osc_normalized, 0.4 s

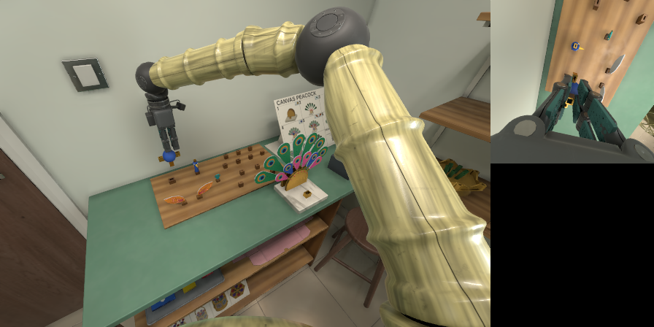R 741 271 197, 1 1 -100, -87 -50 -1, 14. Base. Head 0 39. Camera 136 0 597, 78 0 -63, 0 -100 0

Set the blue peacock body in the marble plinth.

[-0.071, -0.365, 0.395, 0.000, 0.000, 0.000, 1.00, 0.000, 0.000, 0.000, 0.000, 0.000]
